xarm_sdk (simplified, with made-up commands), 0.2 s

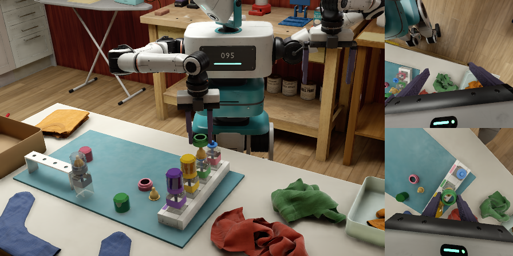R 470 -73 200, 0 0 -100, -9 100 0, 50. L 288 333 331, 0 0 -100, 0 100 0, 128. Base. Camera 1699 81 916, -87 -13 -48, -12 99 -5
right.set_servo_cartesian([470.1, -73.3, 200.0, 179.8, -0.1, -174.7])
right.set_gripper_position(331)
left.set_servo_cartesian([287.9, 333.0, 330.7, 180.0, 0.0, 180.0])
left.set_gripper_position(850)
base.move(0.0, 0.0, 0.0)

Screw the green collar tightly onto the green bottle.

right.set_servo_cartesian([470.3, -73.9, 200.4, 180.2, 0.0, -174.7])
right.set_gripper_position(303)
base.move(-0.1, 0.0, 0.0)
